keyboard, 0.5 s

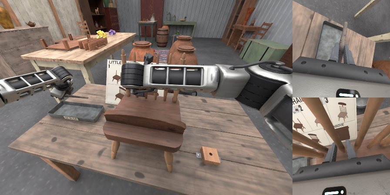R 0 265 410, 16 65 75, 98 0 -21, 27. L -477 372 496, -54 77 34, 15 -30 94, 14. Base. Head 5 38. Camera 1111, 0 62 79, 100 0 0

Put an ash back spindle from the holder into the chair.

R> a3 r12 s16 q1 z19 L> x14
